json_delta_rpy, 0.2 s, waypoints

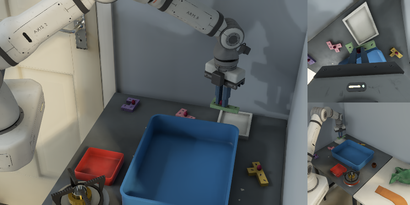R 721 68 897, 0 -1 -100, 70 -71 0, 12. Base. Camera 445 -1052 1672, 5 82 -57, 100 -6 0

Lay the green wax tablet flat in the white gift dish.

{"arm": {"position": {"x": 26.1, "y": -4.4, "z": -45.5}, "rotation": {"roll": -0.1, "pitch": -0.5, "yaw": 7.3}, "grip": 0.09}, "base": {"forward": -1.1, "left": 0.0, "turn_left": 0.0}}
